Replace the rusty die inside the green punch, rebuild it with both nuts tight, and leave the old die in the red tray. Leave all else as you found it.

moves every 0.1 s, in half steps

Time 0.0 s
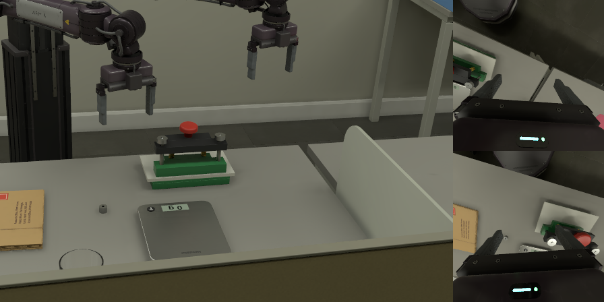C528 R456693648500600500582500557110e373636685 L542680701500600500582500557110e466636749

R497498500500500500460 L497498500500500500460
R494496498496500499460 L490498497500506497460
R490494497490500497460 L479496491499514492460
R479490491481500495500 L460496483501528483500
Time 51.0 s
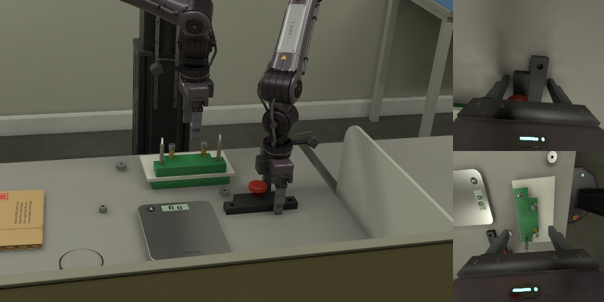C528 R494700652500600500474500597082e426604647 L544733629500600500526499404080e556614685

hold
hold
hold
hold
hold
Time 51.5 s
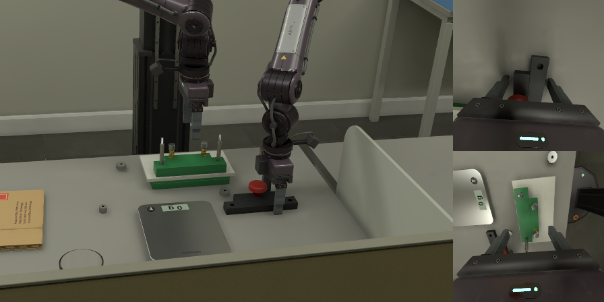C528 R494700652500600500474500597082e426604647 L544733629500600500526500404080e556614685

hold
R497500501 L499496504
hold
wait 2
R497512501
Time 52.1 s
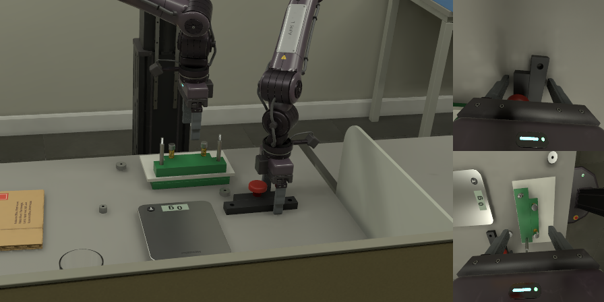C528 R494700652500600500474500597082e426604647 L544733629500600500526500404080e556613685

R497528501 L499496504
R499548502
R499566502
R499574502
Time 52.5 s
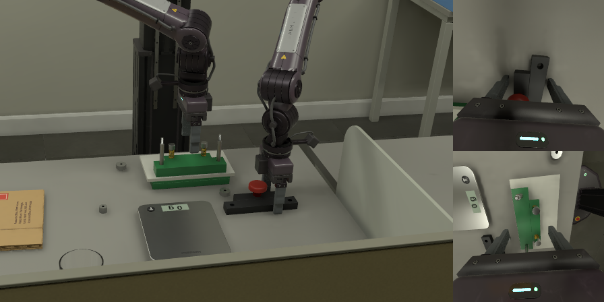C528 R494710652500600500474500597082e427609649 L544733629500600500526500404080e556613685

R499570502
R499554502
R499534502
R497516501
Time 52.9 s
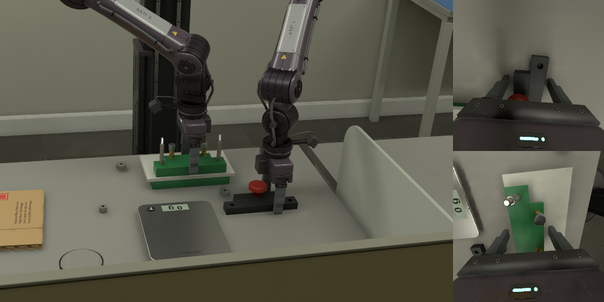C528 R494723652500600500474500597082e430615653 L544733629500600500526500404080e556613685

R497504501
hold
R499498502500500500460
R499498502500500500460
R499498502498500499460
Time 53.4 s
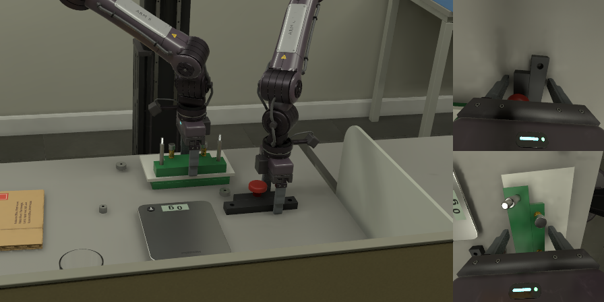C528 R494724652500600500474500597076e430615653 L544733629500600500526500404080e556613685

R499498502498500499460
R499498502500500500460
R499498502500500500490
R499498502500500500490
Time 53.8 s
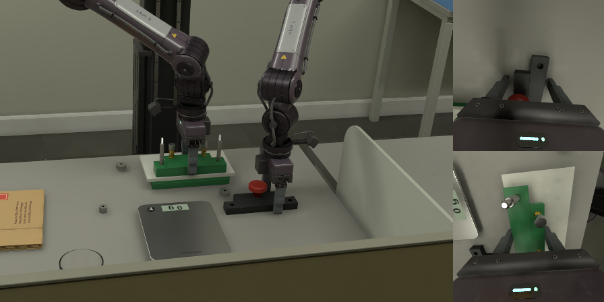C528 R494723652500600500474500597062e430615653 L544733629500600500526500404080e556613685

R499498502500500500490
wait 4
R499482502
R499460502e498478487
R500432500
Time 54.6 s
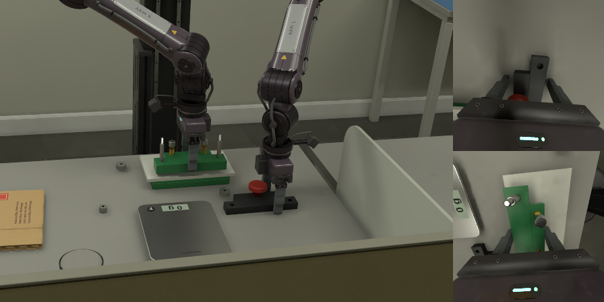C528 R494720652500600500474500597062e429613651 L544733629500600500526500404080e556613685

R499408502
R499400502
R497410501 L501494504
R482436496 L501478504
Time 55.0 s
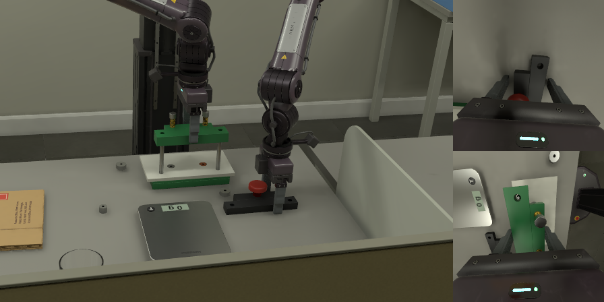C528 R494701652500600500474501597062e425605648 L544733630500600500526500404080e557613685

R463464491 L499452504
R426484481 L499416504e549442494
R393492471 L497386508501504503480e560424498
R374496467 L487376519501520504500e563420507
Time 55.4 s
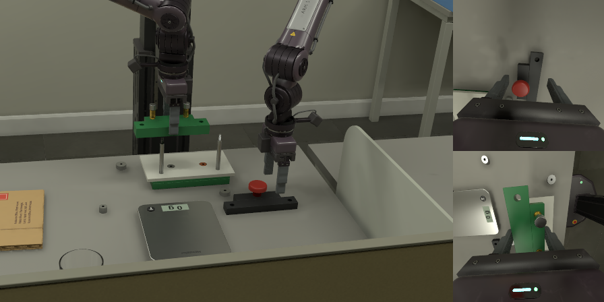C528 R479696647500600500474500597062e410601648 L544716630500600499525500403080e569601685

R371498468e394472525 L473384535499542504500e554426515
R374496467e402470533 L459420558495570507500e547440518
R380500467e412476539 L444460576494592511500e535458521
R401526474e442492533 L439486585490604511500e522474516
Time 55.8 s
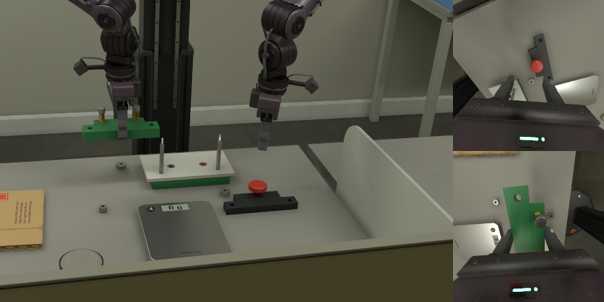C528 R451697640501600500474500596062e386595656 L535698641494600498476496403060e581587690

R428558481499500502500 L439496585488608511500e517480512
R462590489 L439502585486606510500e512484508
R489612496 L443504580483598511500e514504513
R501606503 L455508563485578507500e512516513
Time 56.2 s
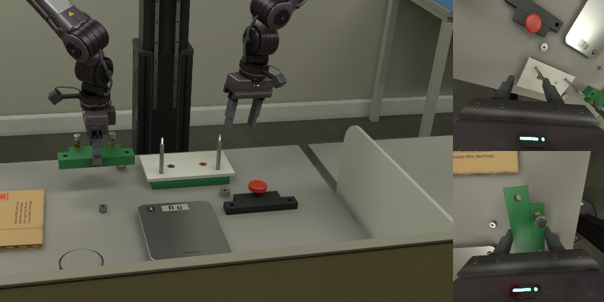C528 R440717636500600500474500596062e386601658 L521698659483599495415483451060e585584693

R505584504 L470514543488552504500
R505554504 L485524524494528504500e497522501
R502532505500500500520 L495528509e500536506
R503512503 L501518503500500500500e502528507
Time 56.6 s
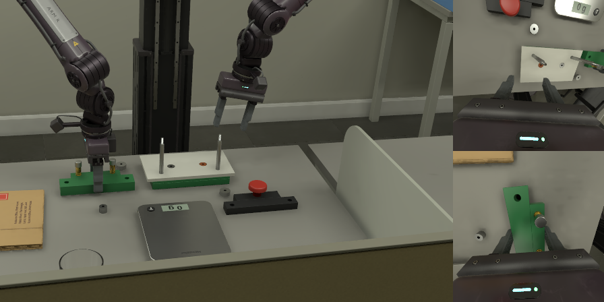C528 R440731636500600500474500596062e392609658 L517702664480598495405479475060e585590694

hold
L502500501
L499500502
hold
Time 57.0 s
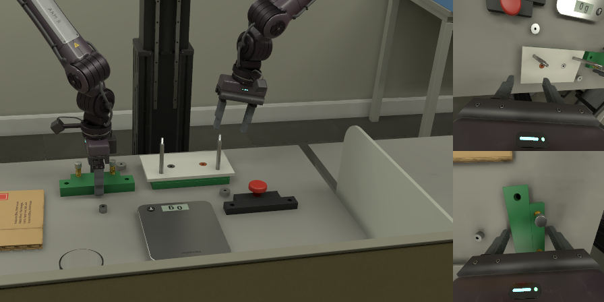C528 R441732637500600500474500596082e392609658 L517704664480598495406479474060e585591695

hold
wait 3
L502500501
hold
hold
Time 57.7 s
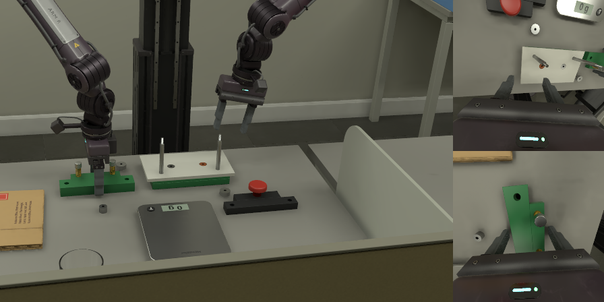C528 R441732637500600500474500596082e392609658 L517704664480598495406479474060e585591695

R501498503
hold
R501494503
R499480502
R500458500
R503426503500496500500
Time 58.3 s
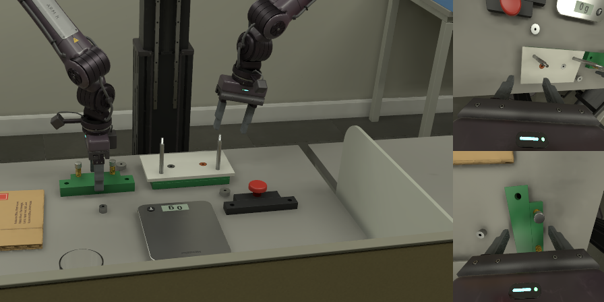C528 R441727636500600500474500596082e390606658 L517704664480598495406479474060e585591695

R508402507501488498478
R524404515500462494500
R544424526501434492500e498460489
R557458530500414489500e515474482
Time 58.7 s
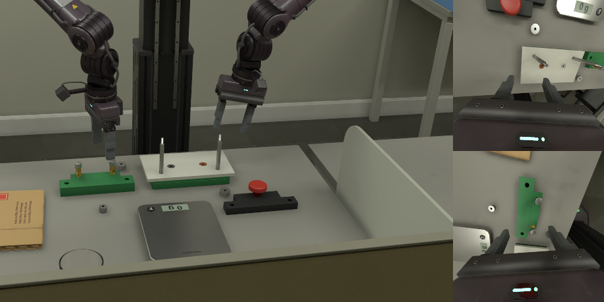C528 R446708640504600501447502585082e384597658 L517704664480598495406479474060e585591695

R565484533498404487500e526492481
R568496536495400485500e530498481
R568498536491400484500e533494480 L499500502
R564502535489404483500 L495510502
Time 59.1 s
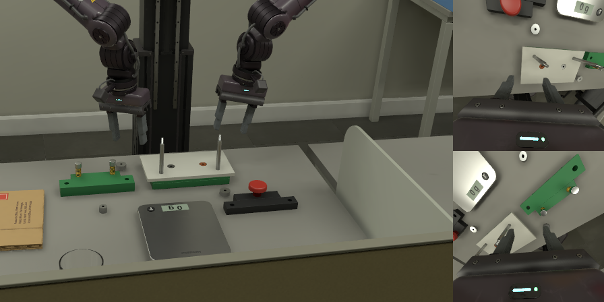C528 R459706646512599503407510535060e390595654 L517704664480598495406479474060e585591694

R559506531489412483500 L489520500
R543514523491436488500 L488524498
R523518514494464494500 L488522498
R508512507497484497500 L494514500
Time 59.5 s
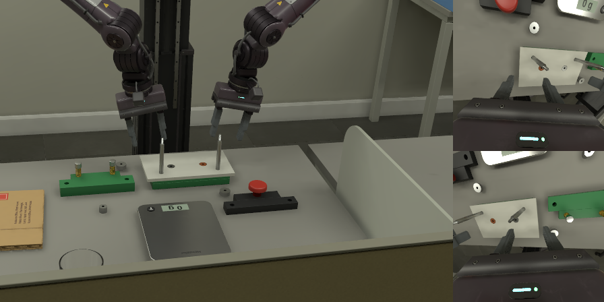C528 R470709652520598505405520476060e396596651 L515709664480598495406479474060e582595693

hold
hold
hold
R503516503 L497516501
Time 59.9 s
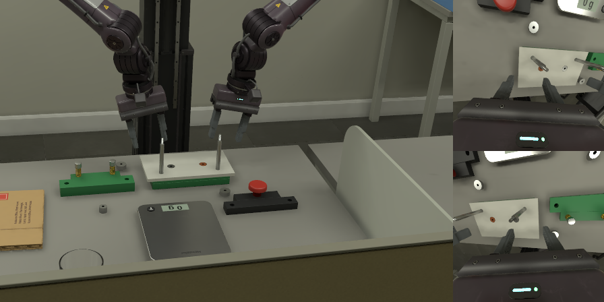C528 R470709652520598505406521474060e396596651 L515710664480598495406479474060e582595693

R506536502 L494536498
R506558502 L492556499
R509568503 L490566499
R511552506 L487552500
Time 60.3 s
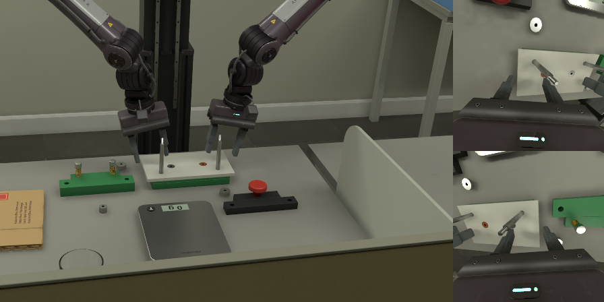C528 R472721652520598505406521474060e401604651 L513721663480598495406479474060e577603691

R513526506 L485526499
R515508505 L485508499
R513500506 L488502498
R513498506e515498495 L488498498
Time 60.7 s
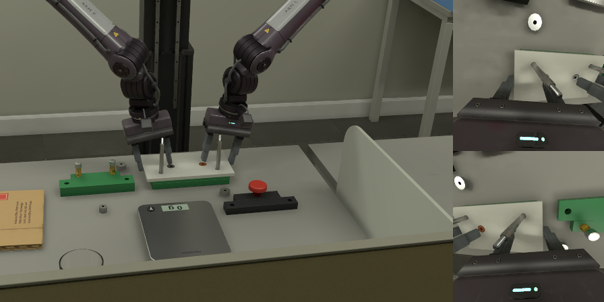C528 R474725653519598505405520474061e404606651 L511725662481598495405481474060e574606690

hold
hold
R511486506 L490488499
R511474506 L490474499
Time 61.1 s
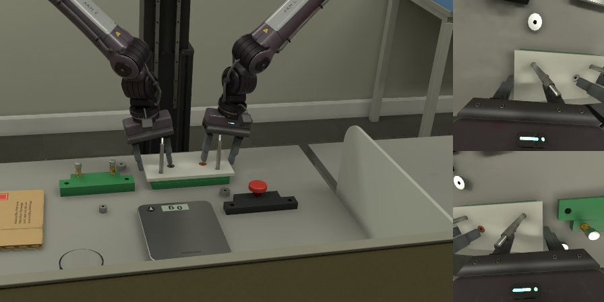C528 R474725653518598505405519474061e405605651 L511725662482598495405481474061e574605690

R511454504 L488454498e510472495
R511438506 L487438500
R511428506 L489426500
R511422506 L489420500
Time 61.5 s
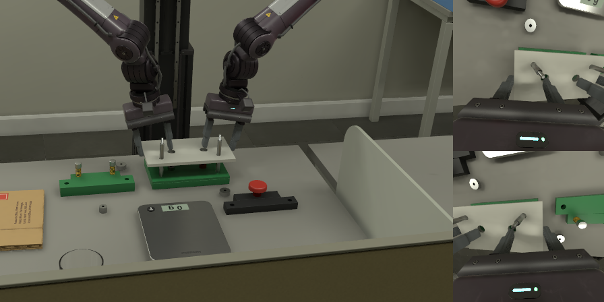C528 R474713653518598505405519474061e401599650 L511713663482598495405481474061e577598690

R511420504 L488420498
R513424505 L490426499
R521440507 L499442502
R533460514 L513460506
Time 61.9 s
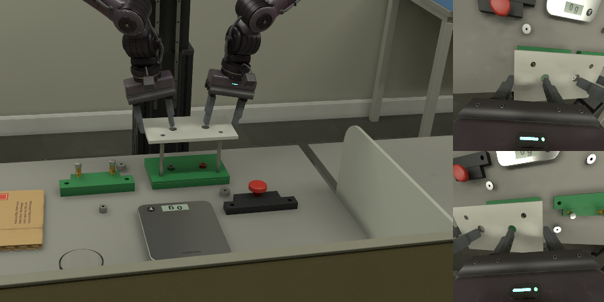C528 R475699653518598505405519474061e398592650 L512699663482598495405481474061e582590691

R558478522 L535476514e536478530
R581488528501500496500 L560488523e548478544
R594492533e581512481 L573494528e554482557
R598494534 L575494528e552484563
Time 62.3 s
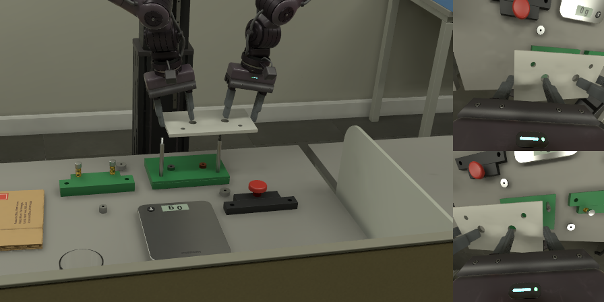C528 R488697657518598505405519474061e410594646 L525696667482598495405481474061e592586701

R598494534 L574494530e551494573
R596494535 L572496529e549506583
R594492535 L572496529e542498580
R594494535 L571494527e534496578
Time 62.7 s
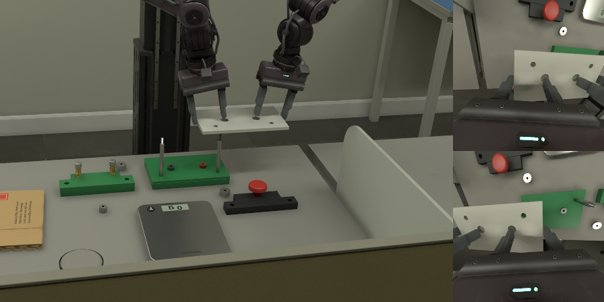C528 R507697664518598505405518474061e429597645 L544697674482598495405481474061e602585718

R594494535 L571494527e529500580
R594494535 L571496527
R590496533 L567498527
R581502530 L557504524
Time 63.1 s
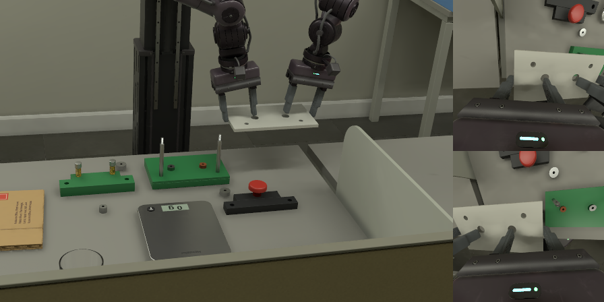C528 R525697670518598505405518474061e446600649 L562697680482598495405481474061e607584734

R562528524 L539530516
R541554516 L518556508
R523572508 L499574502e492534474
R513580505 L490582499
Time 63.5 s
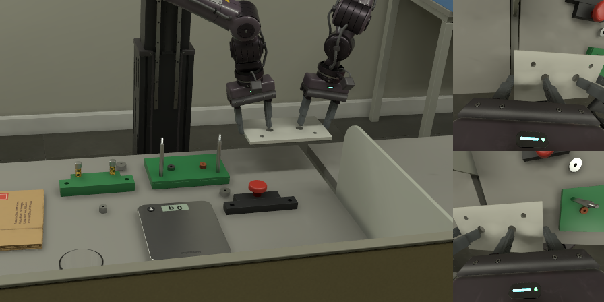C528 R533709673518598505405518474061e455607655 L570708683482598495405481474061e607588735

R511582506 L485584499
R508578507 L485580499
R508564507 L485564499
R508546507 L486546497
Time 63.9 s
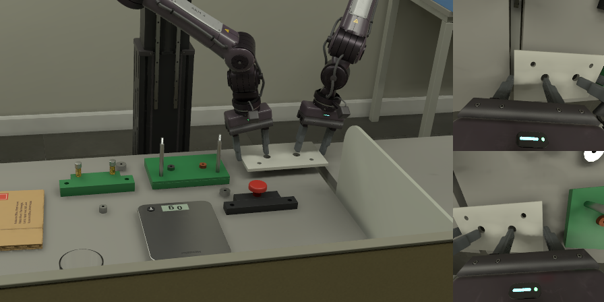C528 R533726673518598505405519474061e459616662 L571726683482598495405481474061e603597727

R509528505 L484528497
R509514505 L484514497
R509504505 L484504497
hold
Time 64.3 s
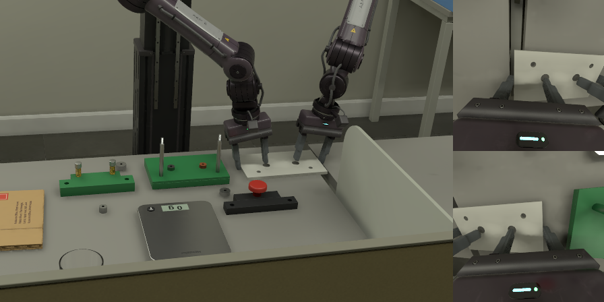C528 R533731673518598505405519474061e460619665 L571731683482598495405481474061e602600725

L484498497
hold
R507498505 L486498497
R497496503 L496498499498500506500
R487486500 L506492502
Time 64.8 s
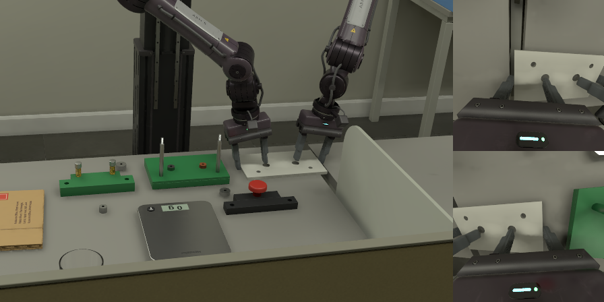C528 R533731673519598505405519474060e459619665 L571731683481598495406480474060e602600725

R485454499 L508470503
R486420497501498498473e477454458 L505442504
R479396493499492502500 L501414504
R461390484495484507500 L499394504
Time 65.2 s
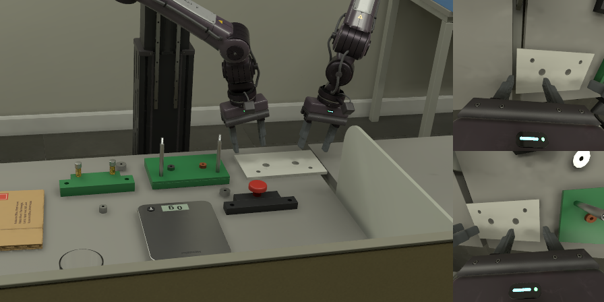C528 R530715671519598505406520472053e453609656 L572719683480598494406479474060e606593732

R424418469491470514500 L501390503
R393456454489456519500 L502396501
R387496452490452522500 L503424503
R401524457493458521500 L505454504
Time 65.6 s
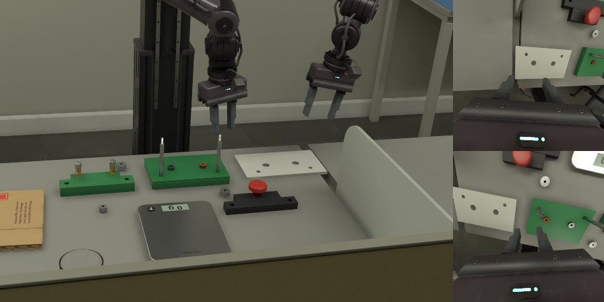C528 R511705663506600501417506445033e444597648 L573698684480598494406479474060e608585744

R439538475495476513500 L503478503
R475538491499490504500 L502494501
R494524500
hold
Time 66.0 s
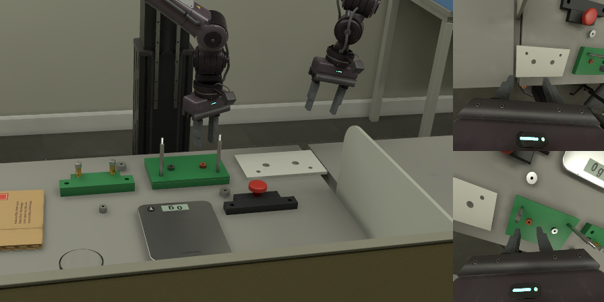C528 R503712659500600500424500435033e443599648 L574696684480598494406479474060e609584745

hold
hold
hold
hold
L496498501
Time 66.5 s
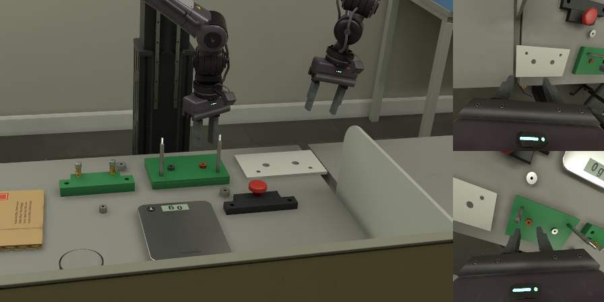C528 R503712659500600500424500435033e443599648 L574696684480598494406479474060e609584745

R496500501
hold
R497498501
hold
R497500501
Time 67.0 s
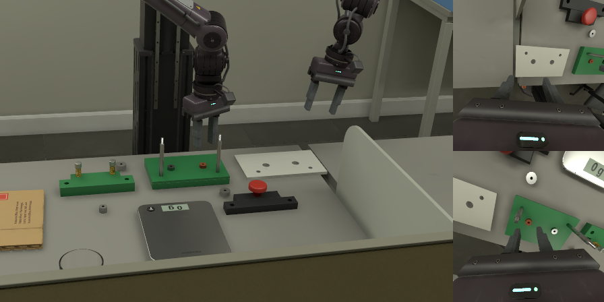C528 R502712659500600500424500435033e443599648 L574696684480598494406479474060e609584745

R497512501
R497528501
R499548502e523526514
R497560501e528534518
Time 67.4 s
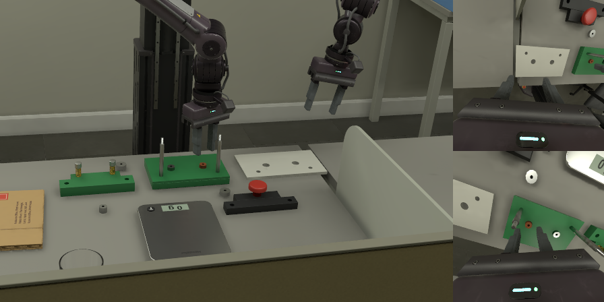C528 R502719659500600500424500435033e445602650 L574696684480598494406479474060e609584745

R497552501e511542518 Le499496491
R497534501e499540516
R496516501e499524510
Re502510505
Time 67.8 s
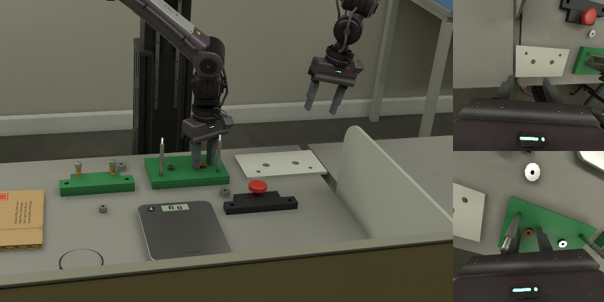C528 R502727659500600500424500435033e446609653 L574696684480598494406479474060e609583744

hold
R499498502500500500467 L499498502
hold
hold
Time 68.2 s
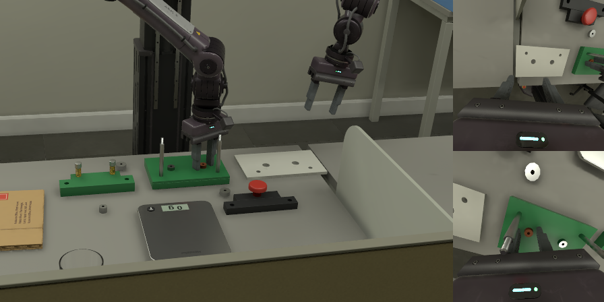C528 R502727659500600500424500435030e446609653 L574696684480598494406479474060e609583744

hold
R497498501
hold
hold
hold
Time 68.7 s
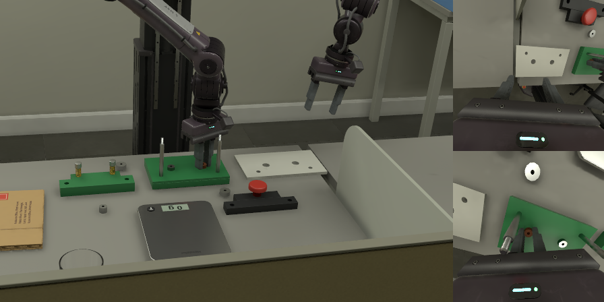C528 R502727659500600500424500435016e446609653 L574696684480598494406479474060e609583744

R497478501
R497452501
R497418501
R491390497
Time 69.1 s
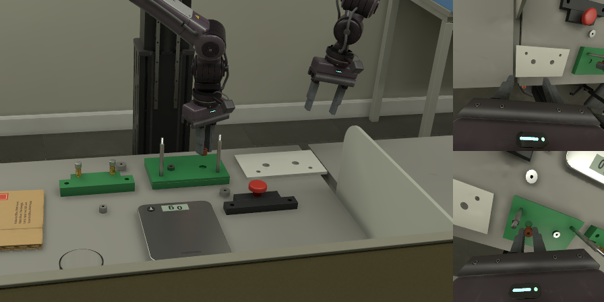C528 R502714659500600500424500435016e443603649 L574696684480598494406479474060e609583744

R469388479
R442404459
R418438438
R402472423
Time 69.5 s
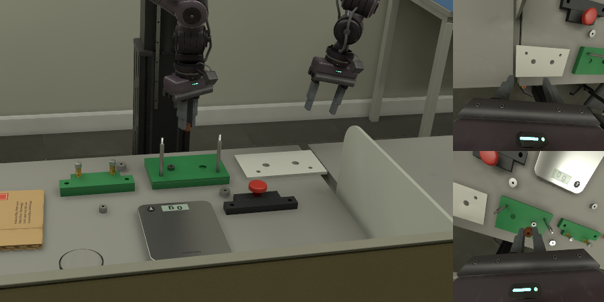C528 R489696648500600500424500435016e427590644 L574696684480598494406479474060e609583744

R395492419
R394498421e420474506
R395500419e433476509
R397498420
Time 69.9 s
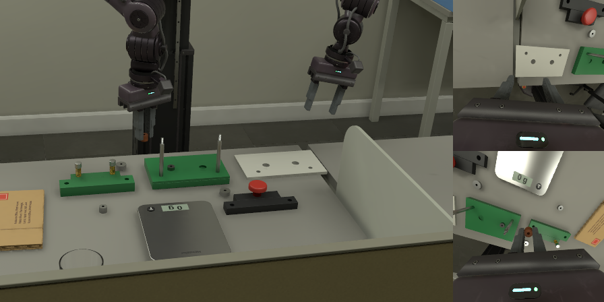C528 R466696630500600501424500435016e409584645 L574696684480598494406479474060e609583745

R394498421
R394500421
R396500421
R405498427
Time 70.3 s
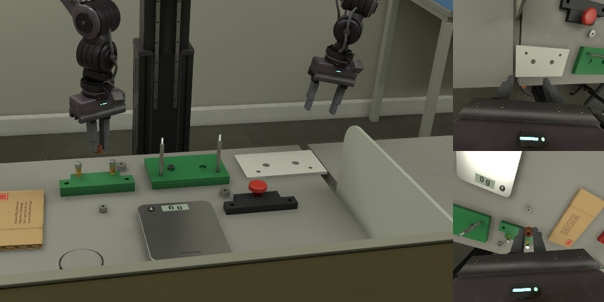C528 R445696614500600501424501435016e397582649 L574696684480598494406479474060e609583745

R427498443497500501500
R453498465
R477498486
hold
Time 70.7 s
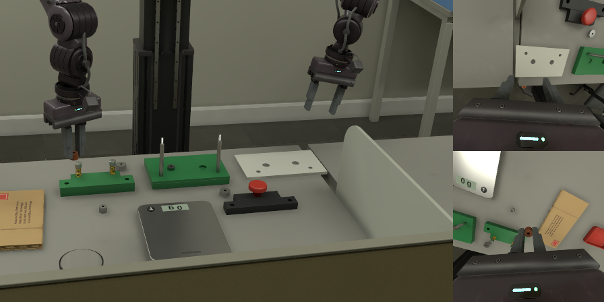C528 R434696605500600500424500435016e394581650 L573696684480598494406479474060e609583745

hold
hold
hold
R499498502
B500498500
